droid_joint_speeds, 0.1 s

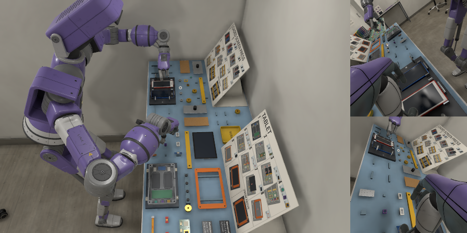R joints 82 59 -77 121 72 -50 0, 416 -110 122, -1 1 -100, 49 87 0, 36, tips 15 11 112, 15 82 114, 6 43 74, -10 40 66. L joints 34 61 -14 88 99 -88 -85, 386 358 71, -1 0 -100, -1 100 0, 36, tips 15 -12 112, 15 -82 113, 6 -43 74, -10 -41 65. Torso joints 476. Base. Camera 429 -907 1112, 2 68 -74, 100 -2 0

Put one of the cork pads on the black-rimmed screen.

[0.00, 0.01, 0.00, 0.01, -0.01, 0.00, 0.01, 0.62, 0.000, 0.000, 0.000, 0.000, 0.000, 0.000, 0.000, 0.000, 0.000, 0.000, 0.000, 0.000, -0.02, 0.03, 0.03, 0.02, 0.03, -0.01, 0.00, 0.62, 0.000, 0.000, 0.000, 0.000, 0.000, 0.000, 0.000, 0.000, 0.000, 0.000, 0.011, 0.014, 0.000, 0.000, 0.000, 0.00]
